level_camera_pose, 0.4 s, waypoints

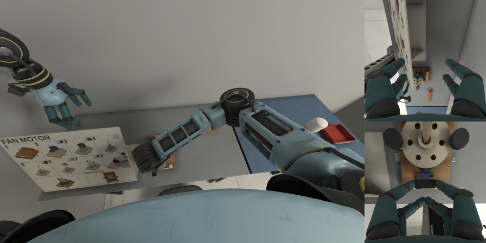R -105 567 140, -2 98 17, 99 -1 12, 31, tips 19 -24 130, 19 24 131, -19 5 126, -19 -5 126. L -357 339 251, 0 100 0, -11 0 99, 77, tips 18 47 131, 19 -47 131, -19 -47 131, -19 46 131. Base. Head -8 57. Camera 1453, 0 84 54, 100 0 0
R474642285498598517599499512031t500500500i500500500m500500500r500500500 L411585313500600500489500599077t500500500i500500500m500500500r500500500 B500500500 E500500

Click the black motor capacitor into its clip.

R474646285498598517599500513016t500527489i500460479m500481488r500520487
